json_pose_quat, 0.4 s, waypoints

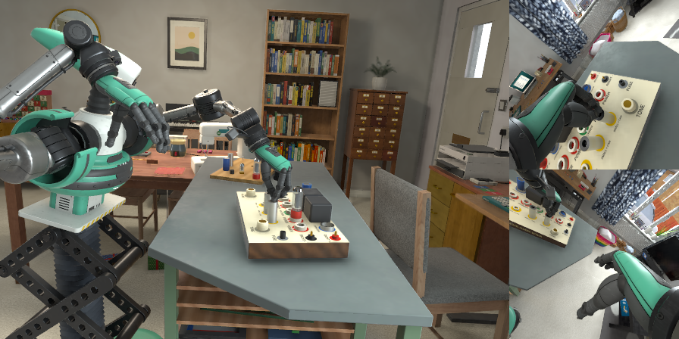R 342 -328 288, 1 0 -100, 100 0 1, 96, tips 15 -12 123, 21 106 124, 4 106 125, -13 107 122, -28 104 102. L 607 -73 121, 2 -1 -100, -94 34 -2, 0, tips 14 -47 122, 23 -50 125, 4 -50 124, -11 -43 56, -22 -42 51. Base. Camera 684 -1038 433, -13 96 -24, 99 15 5
{"right": {"position": [0.342, -0.328, 0.288], "rotation": [0.004, 0.707, 0.707, 0.002], "gripper": 0.096, "thumb": [0.015, -0.012, 0.123], "index": [0.021, 0.106, 0.124], "middle": [0.004, 0.106, 0.125], "ring": [-0.013, 0.107, 0.122], "little": [-0.028, 0.104, 0.102]}, "left": {"position": [0.607, -0.073, 0.121], "rotation": [0.003, -0.576, 0.818, -0.010], "gripper": 0.000, "thumb": [0.014, -0.047, 0.122], "index": [0.023, -0.050, 0.125], "middle": [0.004, -0.050, 0.124], "ring": [-0.011, -0.043, 0.056], "little": [-0.022, -0.042, 0.051]}, "base": [0.000, 0.000, 0.000]}

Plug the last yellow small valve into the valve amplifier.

{"right": {"position": [0.343, -0.328, 0.287], "rotation": [0.003, 0.707, 0.707, 0.002]}, "left": {"position": [0.596, -0.040, 0.144], "rotation": [0.001, -0.566, 0.825, -0.005], "gripper": 0.008, "thumb": [0.014, -0.033, 0.124], "index": [0.026, -0.062, 0.127], "middle": [0.005, -0.063, 0.126], "ring": [-0.010, -0.042, 0.059], "little": [-0.022, -0.041, 0.053]}}
